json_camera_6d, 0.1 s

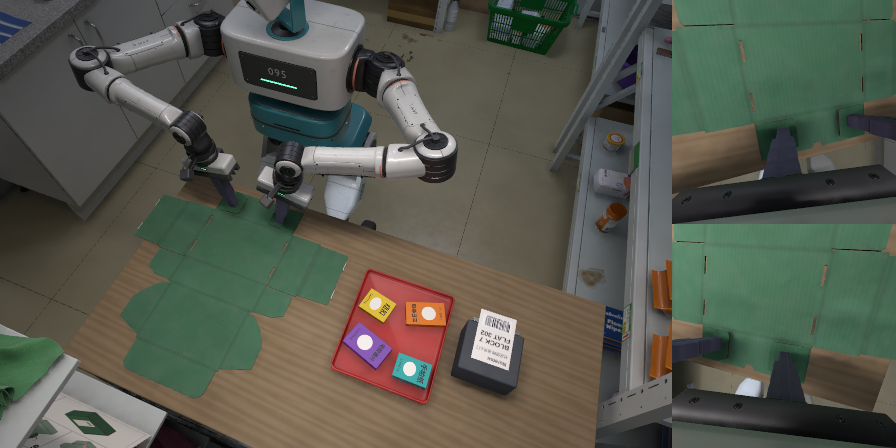R -279 -61 1213, 20 59 78, -91 -18 37, 0. L -146 -17 1184, -19 47 86, -91 -41 2, 0. Base. Camera 1004, -1 -54 -84
{"right": {"position": [-0.279, -0.061, 1.213], "rotation": [-0.358, 0.785, -0.506, -0.912, -0.177, 0.371], "gripper": 0.000}, "left": {"position": [-0.146, -0.017, 1.184], "rotation": [-0.364, 0.782, -0.505, -0.912, -0.410, 0.022], "gripper": 0.000}, "base": [0.000, 0.000, 0.000]}

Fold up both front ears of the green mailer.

{"right": {"position": [-0.280, -0.058, 1.217], "rotation": [-0.358, 0.784, -0.506, -0.912, -0.178, 0.370], "gripper": 0.000}, "left": {"position": [-0.145, -0.012, 1.191], "rotation": [-0.365, 0.784, -0.502, -0.913, -0.407, 0.028], "gripper": 0.000}, "base": [0.000, 0.000, 0.000]}
